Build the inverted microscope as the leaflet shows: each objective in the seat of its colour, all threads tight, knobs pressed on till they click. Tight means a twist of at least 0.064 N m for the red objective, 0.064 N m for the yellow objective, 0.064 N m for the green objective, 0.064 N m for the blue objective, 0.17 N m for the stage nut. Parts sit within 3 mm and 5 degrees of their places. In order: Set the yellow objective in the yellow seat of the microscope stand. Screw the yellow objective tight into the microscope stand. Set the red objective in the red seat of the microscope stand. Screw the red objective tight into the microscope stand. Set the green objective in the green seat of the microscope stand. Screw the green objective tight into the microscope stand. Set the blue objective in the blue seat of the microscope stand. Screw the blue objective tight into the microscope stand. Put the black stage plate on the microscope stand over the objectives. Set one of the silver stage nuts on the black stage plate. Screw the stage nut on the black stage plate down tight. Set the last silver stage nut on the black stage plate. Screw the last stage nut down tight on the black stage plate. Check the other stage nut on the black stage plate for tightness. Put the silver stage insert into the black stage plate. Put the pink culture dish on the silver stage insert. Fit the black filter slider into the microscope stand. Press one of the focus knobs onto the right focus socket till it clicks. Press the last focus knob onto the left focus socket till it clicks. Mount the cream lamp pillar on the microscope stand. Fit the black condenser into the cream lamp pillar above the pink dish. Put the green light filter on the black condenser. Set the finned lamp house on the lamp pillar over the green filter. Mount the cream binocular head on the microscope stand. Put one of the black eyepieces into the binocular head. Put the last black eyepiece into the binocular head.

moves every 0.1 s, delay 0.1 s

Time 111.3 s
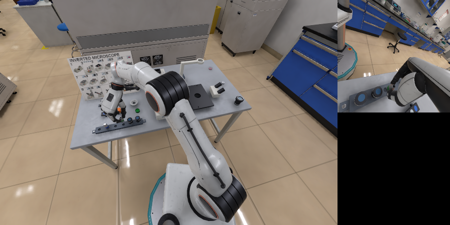C553 R427655364501600499447500415007t521545676i522584678m509563591r486559581l469559573e501561317

R520460541500511500500
R523467547499514500500
R526474551500517500500
R529478552500518500500
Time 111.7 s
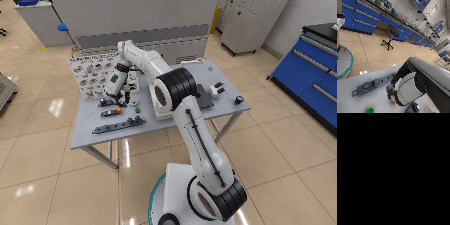C553 R435638382500600499433499426007t521545676i522584678m510565589r485560579l469560572e507564324

R534481551501519500500
R539485549501520500500
R544488544501520500500
R550491539501521500500
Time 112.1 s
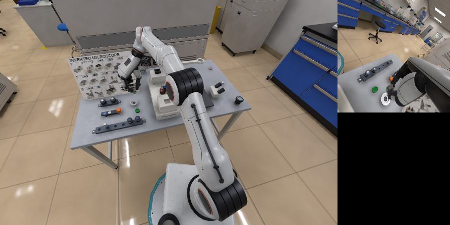C553 R450631404500600498414499449007t521545676i522584678m510565589r485560579l469560572e516567332

R555494531501521500500
R561497525501521500500
R561503520501520500500
R562507518502519499500
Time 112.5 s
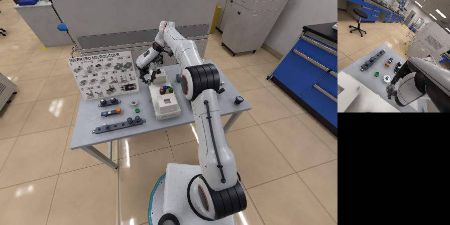C553 R474630417499600498403499477007t521545676i522584678m510565589r485560579l469560572e529561330

R559513517502516499500
R553519517501512500500
R542524515500508500500
R527526510
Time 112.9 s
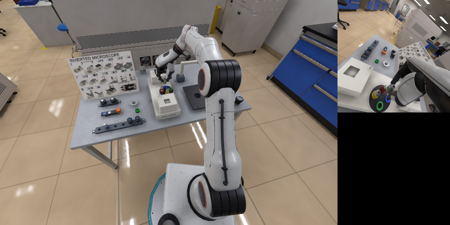C553 R498637425499600499400499499007t521545676i522584678m510565589r485560579l469560572e538560330

R513522505501501499500
R504515502
R501508500
R501504499
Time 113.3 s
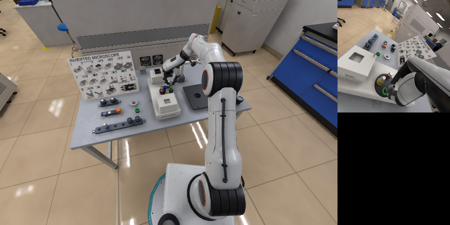C553 R503645427499600499400499501007t521545676i522584678m510565589r485560579l469560572e540562332

R501502499
hold
hold
hold
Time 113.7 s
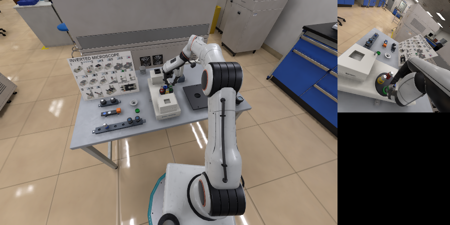C553 R503646427500600499400500501007t521545676i522584678m510565589r485560579l469560572e540562332

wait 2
R500499498
R500501498500500499500
R500503498
R500504499t502515496i502487496r500501500
R500503499
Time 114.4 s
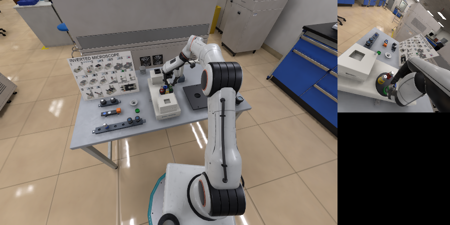C553 R503648427500600499400500501007t521545676i522584678m510565589r485560579l469560572e539562332

R500502499
R500503499
R501503499
R500502499
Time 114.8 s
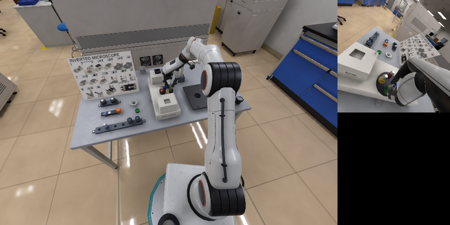C553 R503649427501600499400501501007t521546676i522584678m510565589r486561580l469560572e539562332

R500498499
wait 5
Rt500502499i500498499m500500501r500500501l500500501
Rt500496500i500504500m500500503r500499502l500499502
Rt499496500i501505500m500499504r500499503l501499503
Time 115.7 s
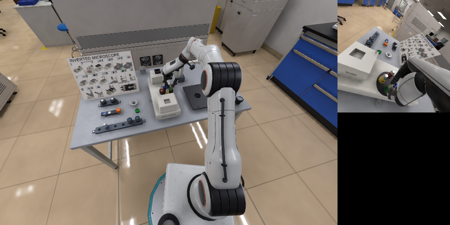C553 R503649427500600499400500501010t521544676i522585678m510565591r486561581l468559573e539562332

Rt494498500i506503500m500499504r500499503l501499503
Rt488503500i512498500m500500503r500500503
R501500499t484507500i514493500m500500502r500500503l501500502
Rt488509500i510492500m500500502
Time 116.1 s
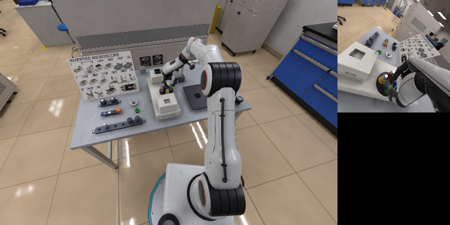C553 R503649427500600499400500501009t509545677i535585678m510564595r486560585l469558576e539562332

Rt496508500i504493500m500500502l500500502
Rt502507499i498494499r500499501
Rt505506500i496494499m500500501r500499501
Rt505503500m500500501
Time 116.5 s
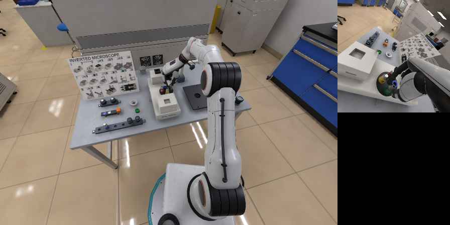C553 R503649427500600499400500501000t505553676i537578678m510564597r486559586l469558578e539562332

Rt505502500i497497499r500500501
Rt506501500i496498499m500500501
Rt507501499i495499498
Rt509501499i494499498r500500501l501499501
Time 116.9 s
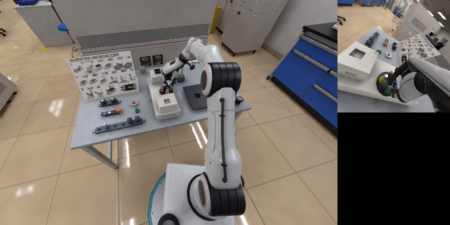C553 R503649427500600499400500501001t508550677i533580678m510564598r486559587l469558578e539562332

Rt510501499i494499499
Rt511502499i494498499
Rt510503499i494497499m500500501
Rt509504499
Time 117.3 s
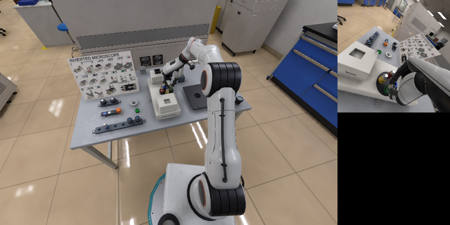C553 R503650427500600499400500501007t516545677i525584678m510564598r486559588l469557579e539562332

Rt505500500i497500500
Rt503498500i499503500
Rt502496499i500504499
Rt497498499i504503499
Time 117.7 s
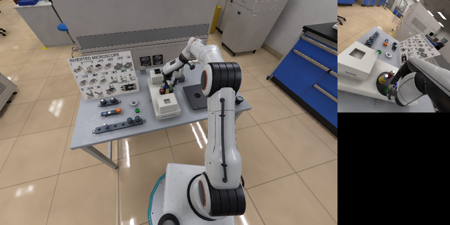C553 R503649427500600499400500501011t521542677i523587678m510564599r486559588l469557579e539562332

Rt490501500i509500500
Rt485506500i514495500
Rt486508500i513492500
Rt493508500i507492500
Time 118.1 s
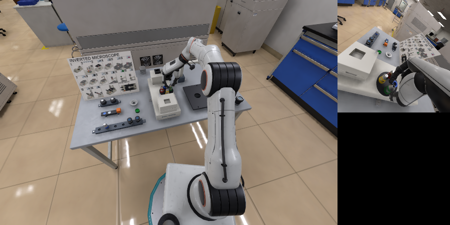C553 R503649427500600499400500501008t508545676i535585678m510564599r486559588l469557579e539562332

Rt500507500i500493500
Rt505507500i496494499
Rt505506500i495495499
Rt505503500i496497499
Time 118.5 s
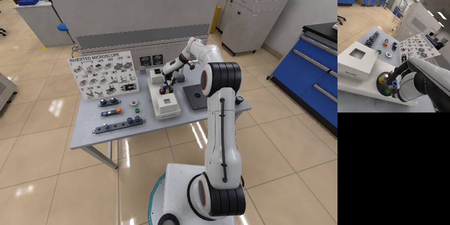C553 R503649427500600499400500501000t505552677i537578678m510564599r486559588l469557579e539562332

Rt506501500i497498499
Rt506501499i496498498
Rt508501499i495499498
Rt509501499i494499499
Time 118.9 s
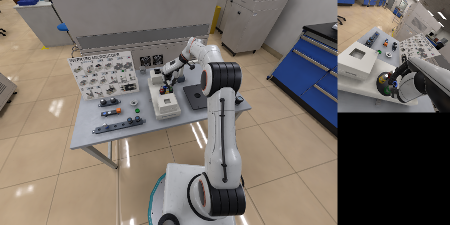C553 R503650427500600499400500501002t509549677i533581678m510564599r486559588l469557579e539562332

Rt510502499i493498499
Rt510503499i494497499
Rt509504498i495496498
hold
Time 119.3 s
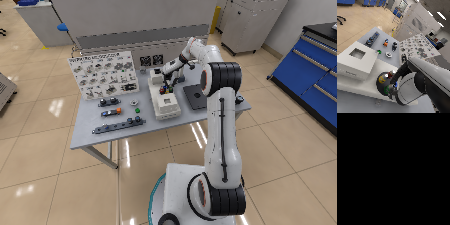C553 R503650427500600499400500501008t518545677i524584678m510564599r486559588l469557579e539562332

Rt503499500i498502500
Rt502496500i499504500
Rt500497500i502504500
Rt493499500i507501500
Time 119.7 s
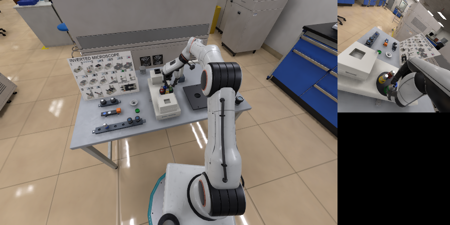C553 R503649427500600499400500501012t521542677i522587678m510564599r486559588l469557579e539562332

Rt487504500i513497500
Rt485508500i514493500
Rt490509500i509492500
Rt497508499i502493499
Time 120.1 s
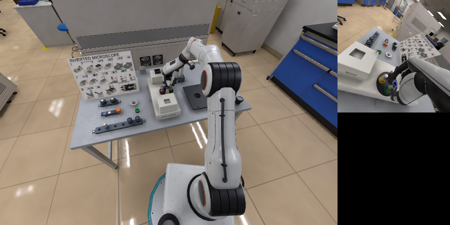C553 R503649427500600499400500501003t504548677i539582678m510564599r486559588l469557579e539562332

Rt503507500i497494499
Rt506506500i496494499
Rt506503500i497496499
Ri497497499
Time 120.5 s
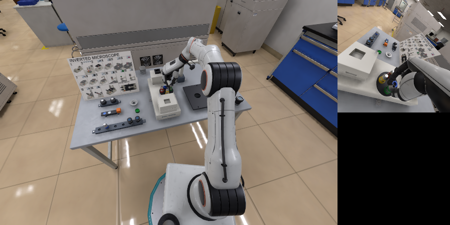C553 R503649427500600499400500501000t506553677i536578678m510564599r486559588l469557579e539562332

Rt506501500i496498499
Rt507500499i495499498
Rt509500499i494499498
Rt510501499i493499499
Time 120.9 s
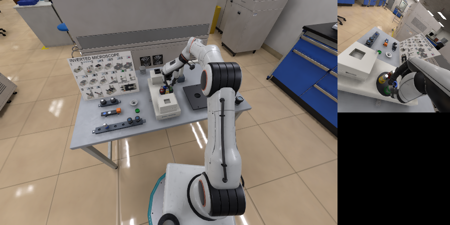C553 R503650427500600499400500501003t510548677i531582678m510564599r486559588l469557579e539562332

Rt510503499i493498499
Rt510504499i495497499
Rt508505499i497496499
Rt505500500i498501500
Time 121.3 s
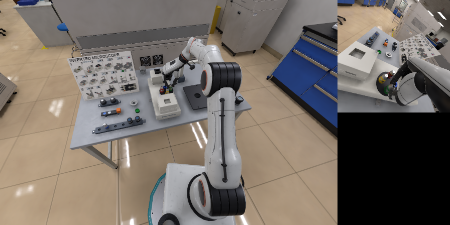C553 R503650427500600499400500501008t518545677i523585678m510564599r486559588l469557579e539562332

Rt503497499i499503499
Rt501496499i500504499
Rt496498500i505502500
Rt489502500i511499500
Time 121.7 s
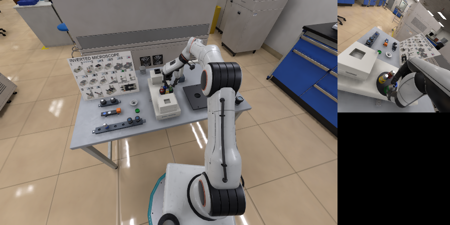C553 R503649427500600499400500501013t520541676i524588678m510564599r486559588l469557579e539562332

Rt485506500i514494500
Rt487508500i512492500
Rt494508500i505493500
Rt501507499i499494499
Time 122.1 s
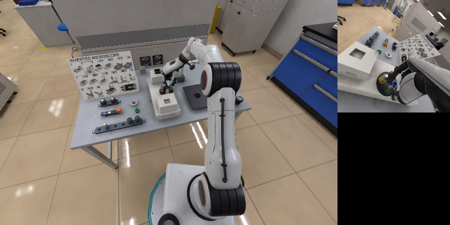C553 R503649427500600499400500501002t503549677i540580678m510564599r486559588l469557579e539562332

Rt505507500i495494499
Rt506504500
hold
Rt506502500i497498499
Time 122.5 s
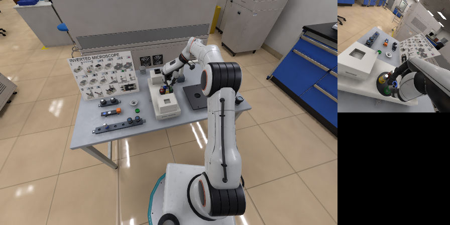C553 R503649427500600499400500501000t506552677i536578678m510564599r486559588l469557579e539562332

Rt507501499i495499498
Rt509500499i494499498
Rt510501499i494499499
Rt510502499i494498499
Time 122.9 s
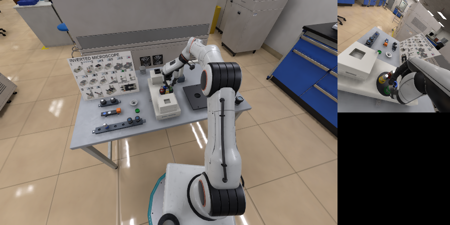C553 R503650427500600499400500501004t512547677i530582678m510564599r486559588l469557579e539562332

Rt510503499i494497499
Rt509505499i495496499
Rt506500500i497500500
Rt503498499i499502499
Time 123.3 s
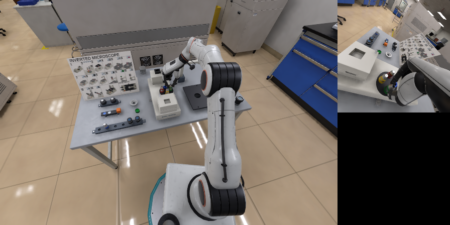C553 R503650427500600499400500501008t519545677i523584678m510564599r486559588l469557579e539562332

Rt502496499i500504499
Rt498498500i502503500
Rt491500500i508501500
Rt486505500i514496500
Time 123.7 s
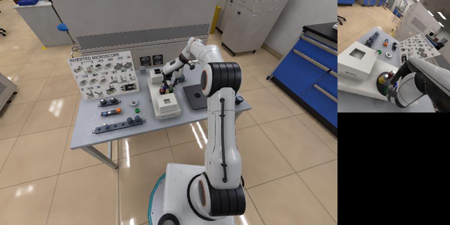C553 R503649427500600499400500501013t517541677i526588678m510564599r486559588l469557579e539562332

Rt486508500i514493500
Rt492508500i508492500
Rt499507500i501493500
Rt503507500i496493499
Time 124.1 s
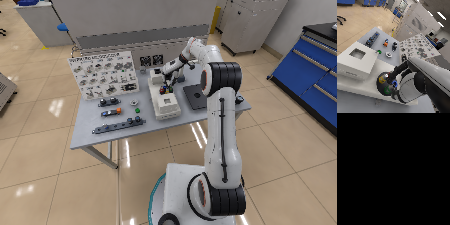C553 R503649427500600499400500501001t504549677i540580678m510564599r486559588l469557579e539562332

Rt505506500i496494499
Rt505504500i497497499
Rt506502500i497498499
Rt507501499i496499498
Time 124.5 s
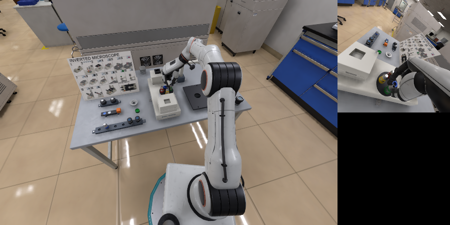C553 R503649427500600499400500501000t507552677i536578678m510564599r486559588l469557579e539562332

Rt508501499i495499498
Rt509501499i494499499
Rt510502499i493498499
Rt510503499i493497499
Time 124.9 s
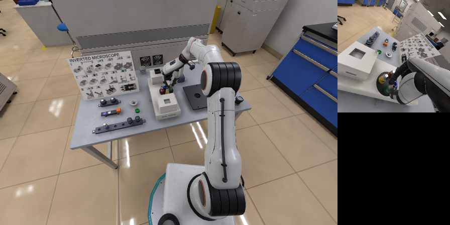C553 R503650427500600499400500501006t513546677i529583678m510564599r486559588l469557579e539562332

Rt509504498i494496498
Rt508505498
Rt504500499i498501499
Rt502497500i500504500
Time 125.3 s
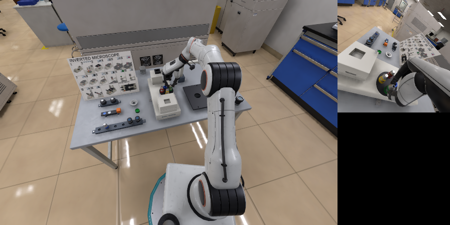C553 R503650427500600499400500501009t520544676i522585678m510564599r486559588l469557579e539562332

Rt500497500i501504500
Rt494499500i506502500
Rt488503500i512498500
Rt485507500i514494500
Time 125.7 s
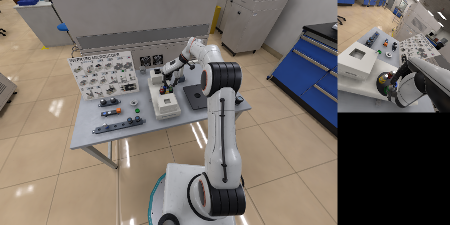C553 R503649427500600499400500501012t514542676i529587678m510564599r486559588l469557579e539562332

Rt489509500i510492500
Rt496507500i504493500
Rt502507500i498493499
Rt505506500i496494499
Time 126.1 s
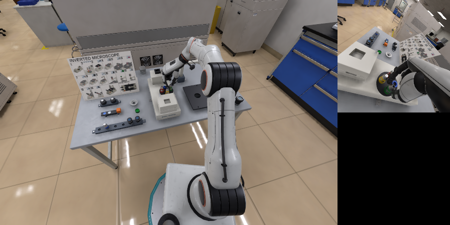C553 R503649427500600499400500501000t505552677i538578678m510564599r486559588l469557579e539562332

Rt505504500
Rt505503499i497497499
Rt506502499i496498498
Rt507501499i495499498
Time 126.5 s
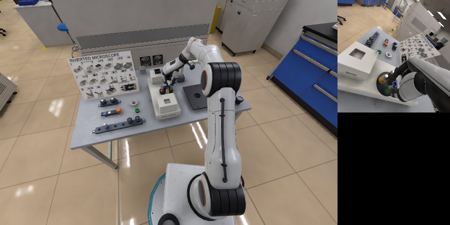C553 R503649427500600499400500501000t507551676i535579678m510564599r486559588l469557579e539562332

Rt509501500i494499499
Rt510501499i494499499
Rt511502499i494498499
Rt510504498i494497498
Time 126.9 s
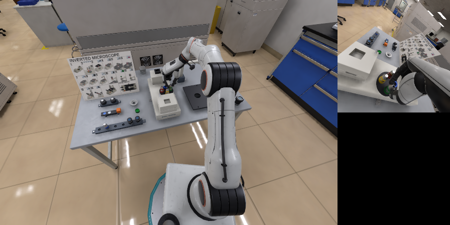C553 R503650427500600499400500501006t514546677i527584678m510564599r486559588l469557579e539562332

Rt508505499
Rt505500500i497500500
Rt503497500i499503500
Rt502496500i500504500
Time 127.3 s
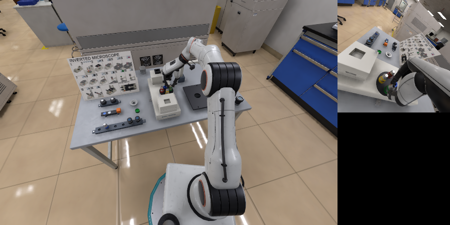C553 R503650427500600499400500501009t520544677i522585678m510564599r486559588l469557579e539562332

Rt497498500i503503500
Rt490501500i509500500
Rt485506500i514495500
Rt486509500i513492500
